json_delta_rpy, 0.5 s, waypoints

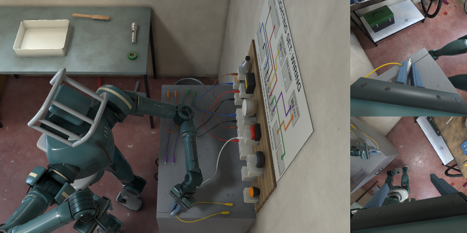R 322 -252 1339, 0 0 -100, 0 -100 0, 110. L 453 0 918, -16 -56 -81, -95 30 -2, 10. Base. Camera 671 -365 2421, -26 46 -85, 88 47 -1

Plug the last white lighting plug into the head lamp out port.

{"right": {"position": {"x": 0.1, "y": 0.2, "z": 0.0}}, "left": {"position": {"x": 2.0, "y": 15.3, "z": 32.7}, "rotation": {"roll": 0.4, "pitch": 0.5, "yaw": 5.3}, "grip": 0.00}, "base": {"forward": 0.4, "left": 0.2, "turn_left": 0.0}}
